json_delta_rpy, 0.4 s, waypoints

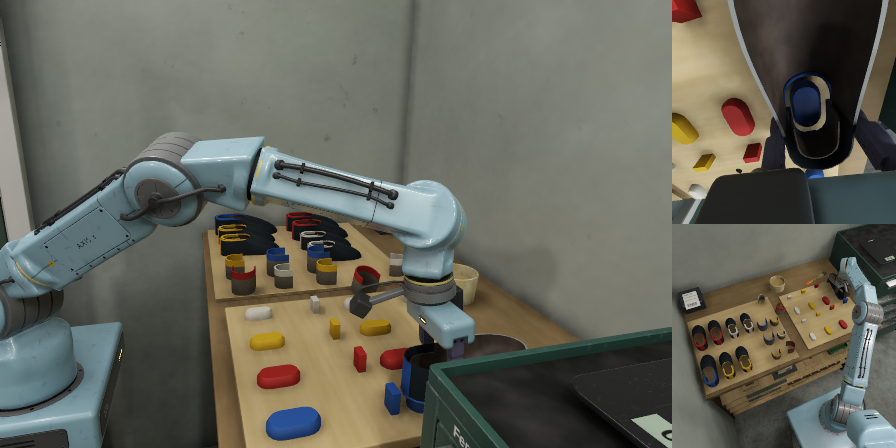R 652 -329 74, 10 -2 -99, 1 -100 2, 58. Camera 357 -820 416, 29 92 -28, 96 -29 3

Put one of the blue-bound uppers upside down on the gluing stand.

{"arm": {"position": {"x": -2.6, "y": 0.6, "z": -20.8}, "rotation": {"roll": -0.1, "pitch": -0.1, "yaw": 0.0}, "grip": 0.76}}
